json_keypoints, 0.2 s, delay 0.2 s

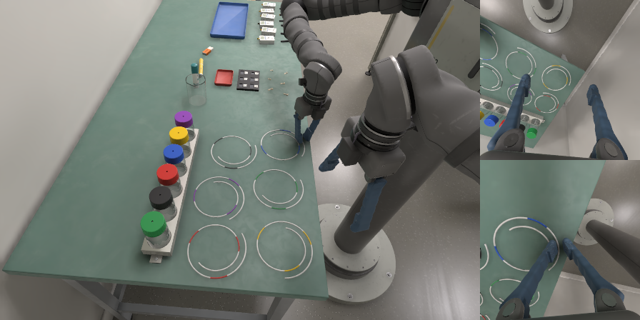R 340 -142 814, 0 0 -100, -99 -14 0, 13. L 446 208 1030, 0 0 -100, 0 100 0, 124. Camera 727 450 1490, -18 -61 -77, -97 24 3
{"right": {"points": [340.3, -141.6, 934.0, 356.7, -139.4, 814.0, 324.1, -144.1, 814.0]}, "left": {"points": [445.6, 207.9, 1150.0, 445.6, 279.9, 1030.0, 445.8, 135.9, 1030.0]}}

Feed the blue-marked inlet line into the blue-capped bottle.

{"right": {"points": [340.6, -136.6, 930.9, 350.5, -138.4, 810.9, 330.7, -135.2, 810.9]}}
